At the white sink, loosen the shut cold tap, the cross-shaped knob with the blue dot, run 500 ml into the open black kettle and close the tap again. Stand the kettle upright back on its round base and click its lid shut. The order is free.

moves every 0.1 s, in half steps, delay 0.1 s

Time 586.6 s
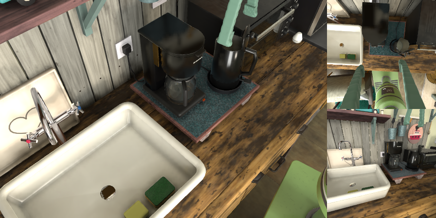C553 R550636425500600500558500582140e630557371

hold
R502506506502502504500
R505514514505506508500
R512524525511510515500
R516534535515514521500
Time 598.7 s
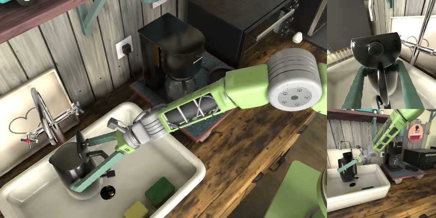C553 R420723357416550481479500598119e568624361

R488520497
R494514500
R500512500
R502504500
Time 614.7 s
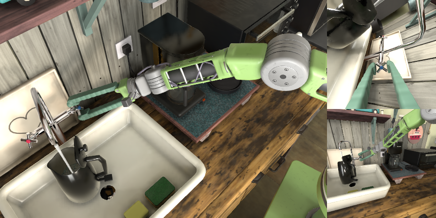C553 R417709410409542497459411521044e572628382

hold
hold
hold
hold
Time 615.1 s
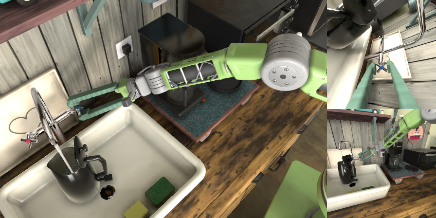C553 R417709410409542497459411521044e572628382

hold
R500502494496500500500
R500502494486506499500
R500502494474512498500
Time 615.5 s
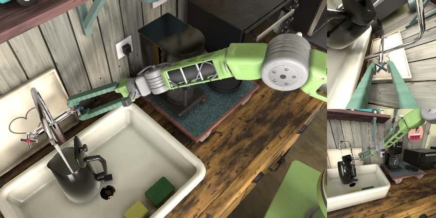C553 R417709410409542497459413526044e572628382

R500502494456520499500
R500502494438528498500
R500502496422534499500
R500502494410540500500
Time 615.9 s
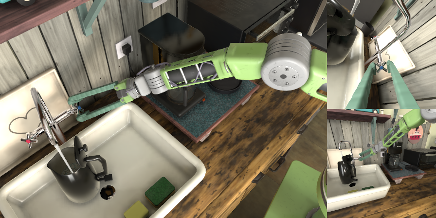C553 R417709410410543497467434567044e572628382

R500502496404542500500
R500502494404542498500
R500502496404542498500
R500502496404540500500
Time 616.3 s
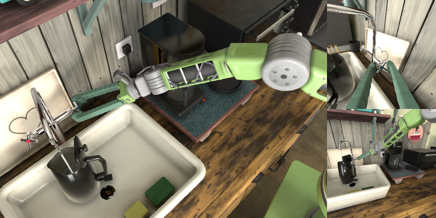C553 R418709410410543498496496600044e572627381

R498502496408538500500
R498502496414534501500
R498502496430528500500
R498502496448518501500
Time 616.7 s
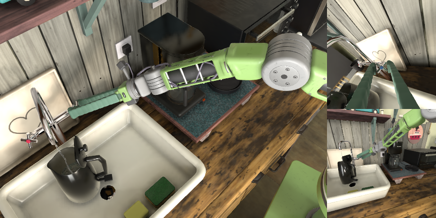C553 R418708410410543498524552582044e572627381

R498502496468510504500
R498502496482504505500
hold
hold
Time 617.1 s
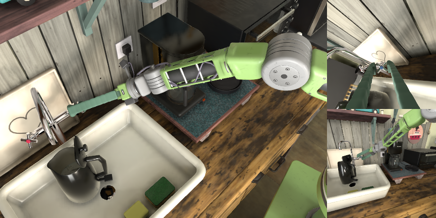C553 R418708410410543498528562573044e572627382

R500500500500500500500
hold
hold
hold
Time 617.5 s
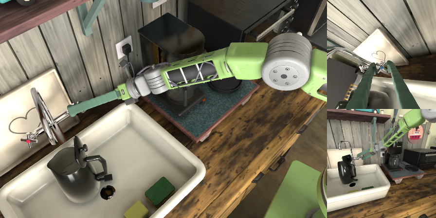C553 R418708410410543498528562574044e572627382

R500500500500500500531
hold
hold
hold
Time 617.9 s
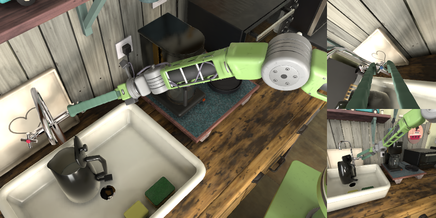C553 R418708410410543498528562574045e572627382

hold
hold
hold
hold
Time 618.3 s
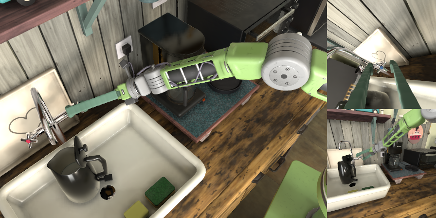C553 R418708410410543498528562574075e572627382

hold
hold
R516494497494500502500
R536486496496498504515
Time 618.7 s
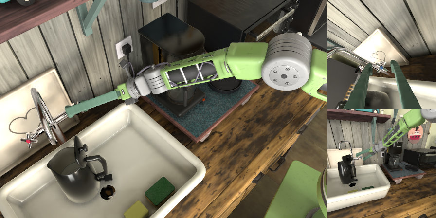C553 R419708409410543497527563572075e573626382

R558472500506496502500
R568466496514494501500
R565464488522490499500
R555470479528486500540
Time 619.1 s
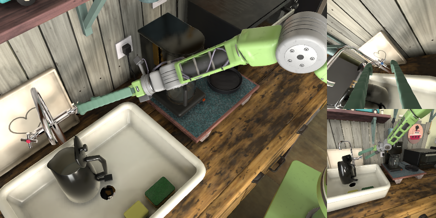C553 R432701408409541497523556579080e579609382

R548478467530482498540
R543488453530480498540
R538502436528478498540
R533514424526476498534
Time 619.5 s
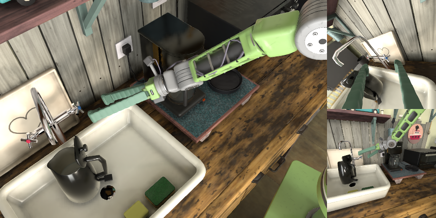C553 R442699398410542494511536592115e583598378

R531516420526476498500
R533516420526476498500
R533516418526474498500
R531518420524476495500
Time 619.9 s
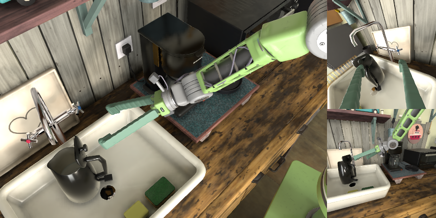C553 R449702381412545487494516598140e585593372

R529518428522478495500
R524514439518482497500
R519510455514486499500
R512506471510490499500
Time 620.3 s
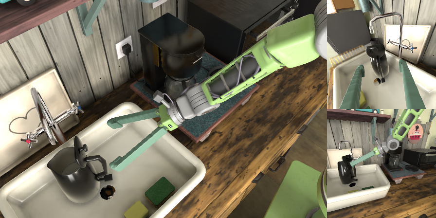C553 R455705367415549483481502598140e585590367

R507502484
hold
hold
hold
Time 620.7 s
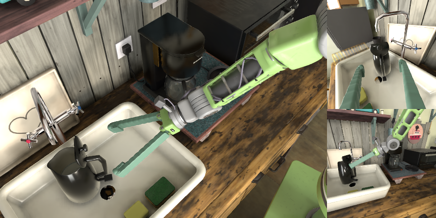C553 R456705365415550482479500598140e585590366

hold
R482510497
R464522492
R449532487
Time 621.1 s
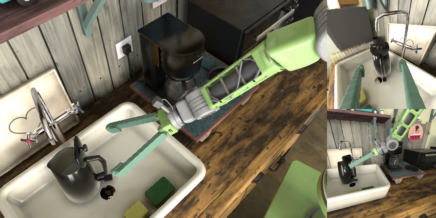C553 R452708364416550481479500598140e583593366

R439536488
R433540486
R431542484
R433540484
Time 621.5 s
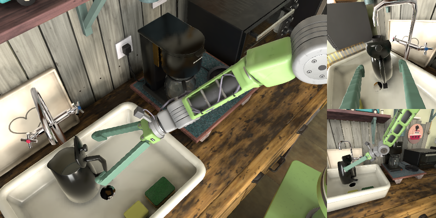C553 R437716361416551481478501598140e575607364

R437536488
R447530489
R456524491
R464520494
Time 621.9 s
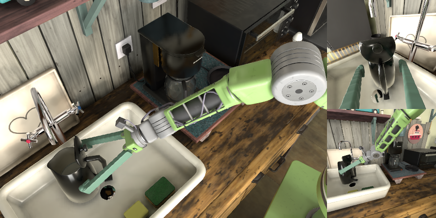C553 R425723359416551481478500598140e569620362

R468518494
R470518494
R474514494
R486506497
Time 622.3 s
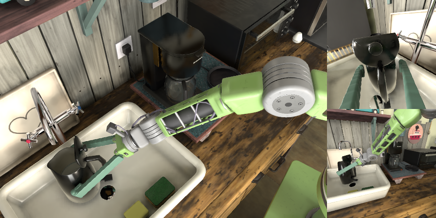C553 R419727357416550481479500598140e566629361

hold
R500498500
R498500500500500500460
R498502500500500500460
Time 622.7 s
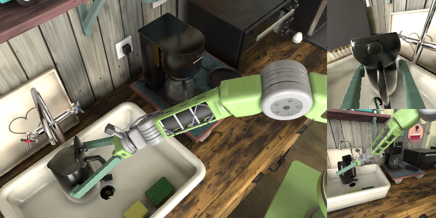C553 R418727357416550481479500598140e566630361

R500500500500500500460
hold
R500500500500500500460
R500500500500500500460
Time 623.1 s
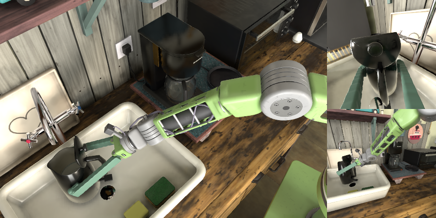C553 R418727357416550481479500598120e566630361

R500500500500500500490
R500500500500500500490
R500500500500500500490
hold
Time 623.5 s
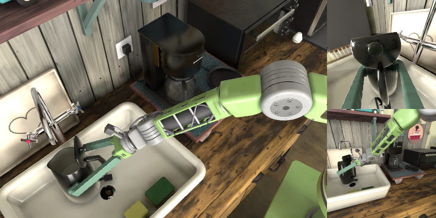C553 R418727357416550481479500598119e566630361

hold
hold
hold
hold
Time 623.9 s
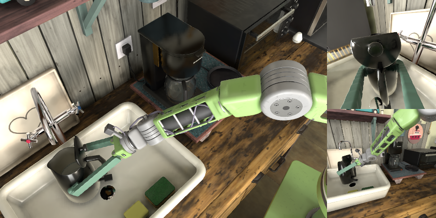C553 R418727357416550481479500598119e566630361

R506488502
R514476503
R518460505
R518446503
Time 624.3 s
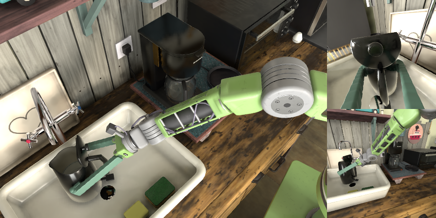C553 R421725358416550482479501598119e567625361

R518444503
R516454503
R508468500
hold
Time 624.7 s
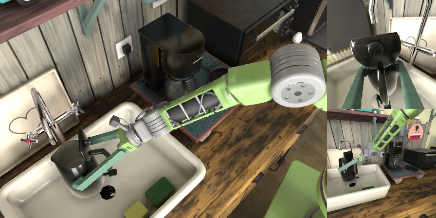C553 R424718358416550481479500598119e570618362

hold
hold
hold
hold
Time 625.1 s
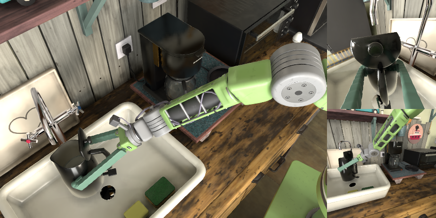C553 R424718358415550481479500598119e570618362

R504488500
R506486500
hold
hold
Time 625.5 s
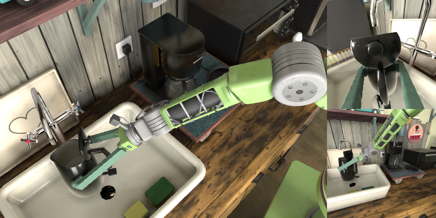C553 R424717358416550481479500598119e570617362

hold
R520484501
R540472502
R558460504
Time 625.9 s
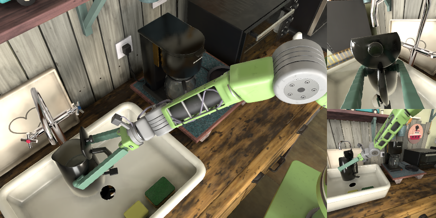C553 R427715359415550482479500598119e572613362

R570456502
R580452503
R586448501
R590446504
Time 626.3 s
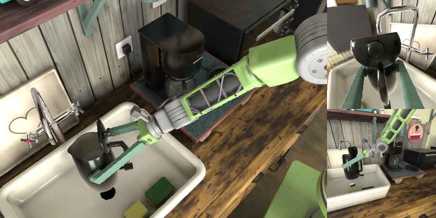C553 R444706359415550482479500598119e581596362

R590448504
R592454510
R593460516500502500500
R599468522
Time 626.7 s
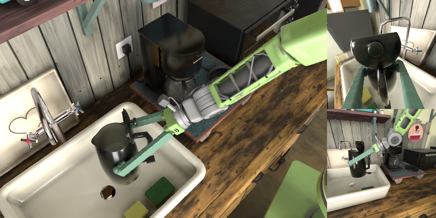C553 R463697362415550483480500598119e593580363

R600474528500504498500
R602484538500506498500
R604490542500506500500
R603494544500506498500
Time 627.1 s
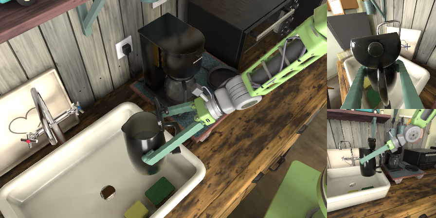C553 R485694370414550486484500599119e605570366

R601494548500508498500
R599494550500508498500
R599496552500508498500
R597496556500508500500
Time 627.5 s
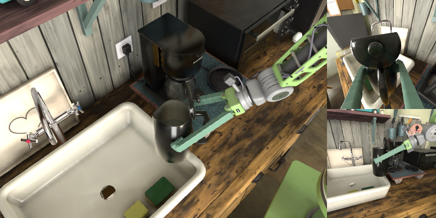C553 R507693381414550492490500600119e615564370

R597496558500508500500
R592498562500506498500
R590498566500504498500
R588496570500504500500
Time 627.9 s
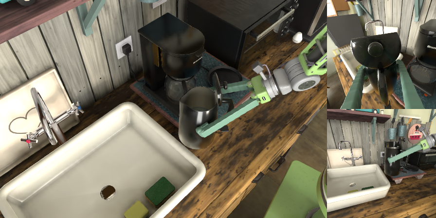C553 R527693395414550495495500600119e625561378

R586496571500506500500
R584496573500508498500
R584496573500508498500
R584498575500510500500
